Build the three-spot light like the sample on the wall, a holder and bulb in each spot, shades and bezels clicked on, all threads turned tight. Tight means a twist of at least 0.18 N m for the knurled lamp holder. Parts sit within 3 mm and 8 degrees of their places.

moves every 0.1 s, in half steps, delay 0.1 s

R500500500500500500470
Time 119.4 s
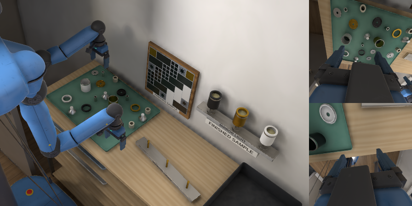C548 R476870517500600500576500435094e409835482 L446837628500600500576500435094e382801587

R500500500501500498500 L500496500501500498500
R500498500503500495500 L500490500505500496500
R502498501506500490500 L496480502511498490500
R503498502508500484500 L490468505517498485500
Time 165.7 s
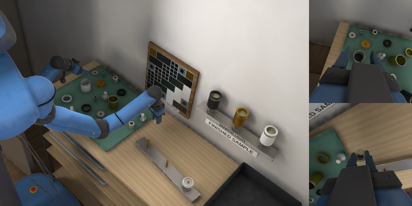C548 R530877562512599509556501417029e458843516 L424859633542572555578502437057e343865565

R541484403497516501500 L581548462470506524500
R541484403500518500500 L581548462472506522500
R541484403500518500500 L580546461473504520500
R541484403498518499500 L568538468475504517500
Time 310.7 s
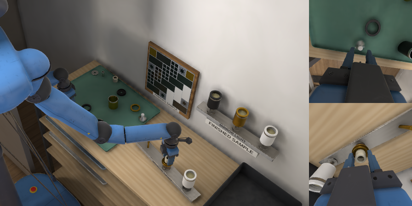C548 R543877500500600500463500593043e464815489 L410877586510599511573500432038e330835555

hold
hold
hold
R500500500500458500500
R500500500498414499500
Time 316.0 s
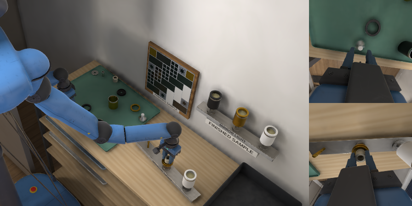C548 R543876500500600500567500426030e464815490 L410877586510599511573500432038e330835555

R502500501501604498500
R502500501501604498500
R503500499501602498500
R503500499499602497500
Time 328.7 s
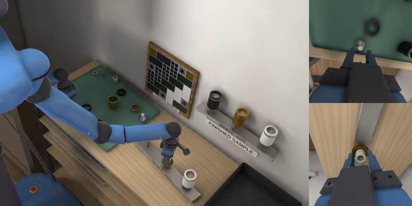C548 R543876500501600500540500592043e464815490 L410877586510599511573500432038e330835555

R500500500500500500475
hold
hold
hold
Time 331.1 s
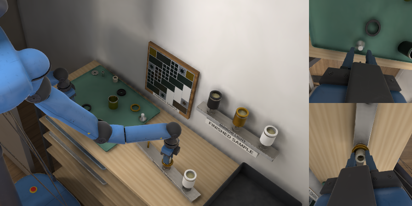C548 R543877500500600500441500419030e464815490 L410877586510599511573500432038e330835555

R501500498501604498500
R501500498501604498500
R501500498501604498500
R501500498501604498500
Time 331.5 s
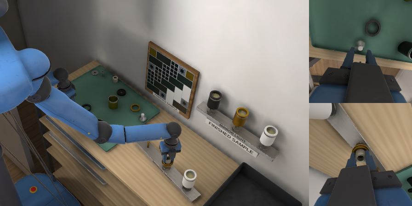C548 R543877500500600500401500485030e464815490 L410877586510599511573500432038e330835555

R501500498501602498500
R501500498501602498500
R501500498501604498500
R499500497501604498500
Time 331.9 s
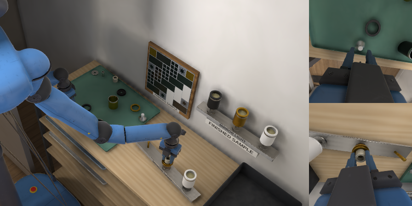C548 R543877500500600500419500559030e464815490 L410877586510599511573500432038e330835555

R499500497500596500513
R498500499500560500500
R498500499498522499500
hold
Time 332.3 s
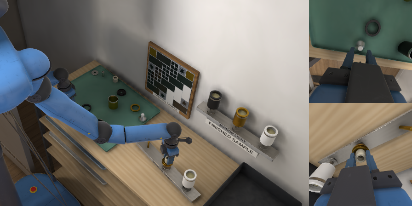C548 R543877500500600500463500593040e464815489 L410877586510599511573500432038e330835555

hold
hold
hold
hold
R500500500500456500500
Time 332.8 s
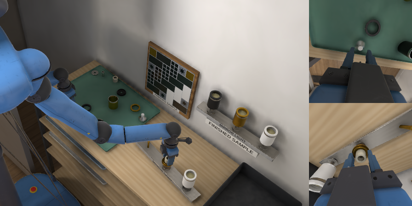C548 R543877500501600499463501593043e464815490 L410877586510599511573500432038e330835555

R500500500500412500500
R500500500500398500500
R500498500500398500500
R500498500500396500500
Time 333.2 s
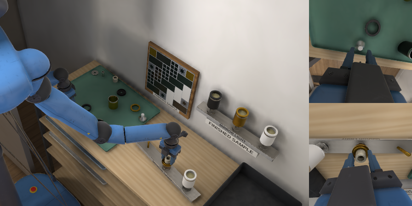C548 R543877500501600500416501555043e464815490 L410877586510599511573500432038e330835555

R500500500500396500500
R498500499500396500500
R498500499499398502500
R500500500497398501500
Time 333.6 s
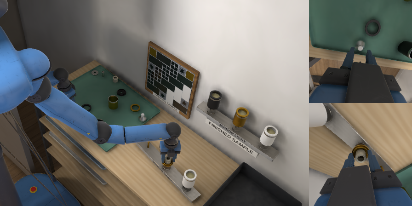C548 R543877500501600500402501479043e463816489 L410877586510599511573500432038e330835555

R500498500498396499500
R500498500500396500500
R500500500500396500500
R500500500500396500500
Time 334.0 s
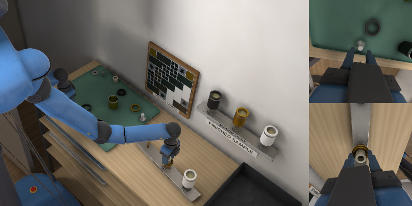C548 R543877500501600500445500416043e463815489 L410877586510599511573500432038e330835555

R500500500500398500500
R500500500497398501500
R500498500498396499500
R500498500500396500500
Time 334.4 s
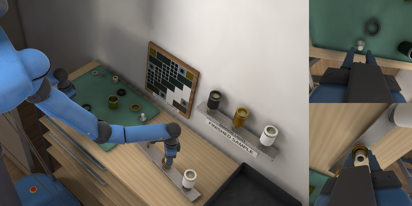C548 R543877500501600500520500402043e464815489 L410877586510599511573500432038e330835555

R498500499499396502500
R498500499499396502500
R500498500500396500500
R500498500498398499500
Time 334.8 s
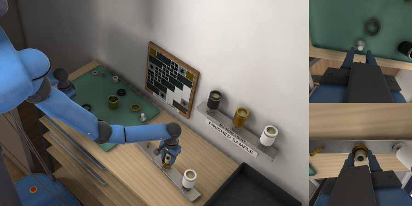C548 R543877500500600500584500445043e464815489 L410877586510599511573500432038e330835555

R500500500498398499500
R500500500500396500500
R500498500500396500500
R500498500500396500500
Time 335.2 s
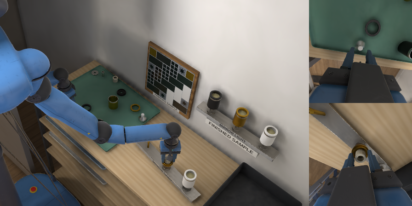C548 R543877500500600500598500520043e464815489 L410877586510599511573500432038e330835555

R500500500500396500500
R500500500498398499500
R500500500498404499500
R498500499500440500500
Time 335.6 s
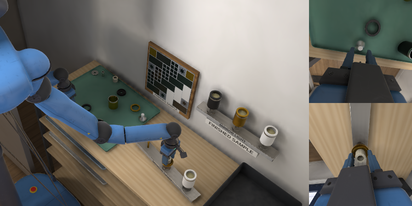C548 R543877500501600500556500583043e464815489 L410877586510599511573500432038e330835555

R498498499500478500500
hold
R500500500500500500475
hold
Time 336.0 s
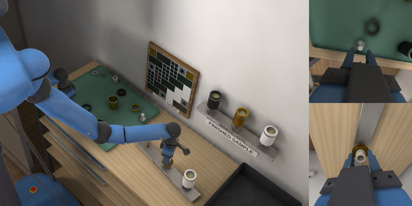C548 R543877500501600500539500592043e463816489 L410877586510599511573500432038e330835555

hold
hold
hold
hold
R500500500500508500500
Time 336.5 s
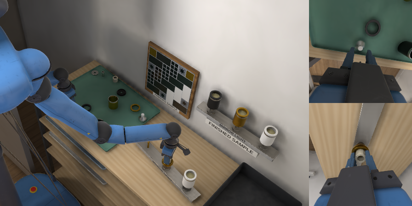C548 R543877500501600500540500592031e464815489 L410877586510599511573500432038e330835555

R500500500500544500500
R500500500500584500500
R500500500500602500500
R500500500502604501500
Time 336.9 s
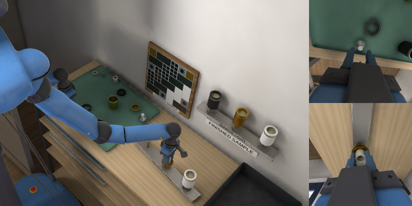C548 R543877500501600500567500574030e464815490 L410877586510599511573500432038e330835555

R500502500503606499500
R500502500501606498500
R500502500501606498500
R500502500501604498500
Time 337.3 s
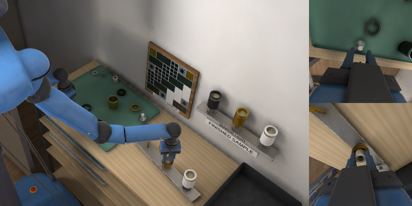C548 R543877500500600499600500504030e464815490 L410877586510599511573500432038e330835555

R502504501501604498500
R502504501501606498500
R502504501501606498500
R502504501501604498500
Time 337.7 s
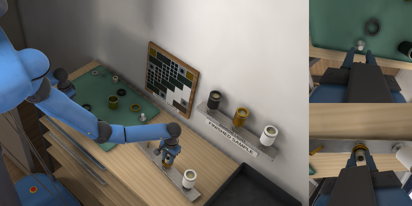C548 R543877500500600499572500431030e464815490 L410877586510599511573500432038e330835555

R502504501501604498500
R502506501501606498500
R503506499501606498500
R503506499501604498500
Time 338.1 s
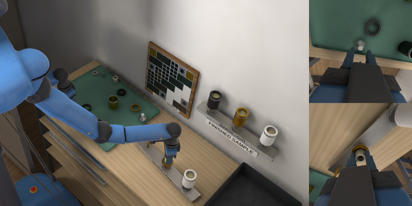C548 R543877500500600500501500400030e464815490 L410877586510599511573500432038e330835555

R503506499501604498500
R503508499501606498500
R503508499499606497500
R501508498499606497500
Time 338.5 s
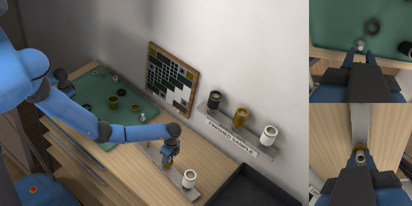C548 R543877500500600500430500429030e464815490 L410877586510599511573500432038e330835555

R501508498501606498500
R501508498501598498500
R501508498499560497500
R501508498499522497500
